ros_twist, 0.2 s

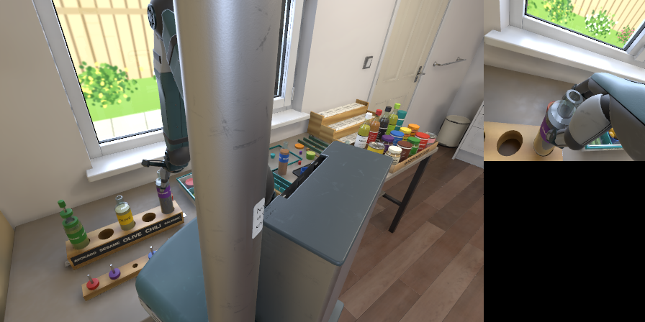R 508 -116 968, 23 25 -94, 74 -67 0, 39, tips 15 20 124, 21 73 125, 4 74 125. Base. Camera -153 281 1518, 51 -68 -53, -79 -61 2

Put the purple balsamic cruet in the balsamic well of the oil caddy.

twist: {linear: {x: 0.000, y: 0.001, z: -0.099}, angular: {x: 0.00, y: 0.00, z: 0.00}}
gripper: {position: 0.024}
thumb: {thumb_x: 0.000, thumb_y: 0.000, thumb_z: 0.000}
index: {index_x: 0.000, index_y: 0.000, index_z: 0.000}
middle: {middle_x: 0.000, middle_y: 0.000, middle_z: 0.000}
cmd_vel: {linear: {x: 0.000, y: 0.000}, angular: {z: 0.00}}
